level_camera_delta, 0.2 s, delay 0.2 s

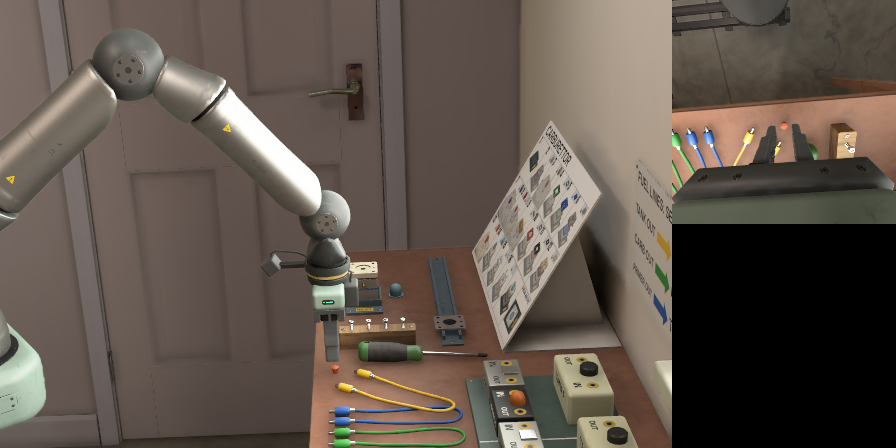R -47 803 1574, 0 100 0, 0 0 100, 22. Base. Camera 845, -2 35 94, 100 5 0

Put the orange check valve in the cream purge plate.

R502510500 B500500500
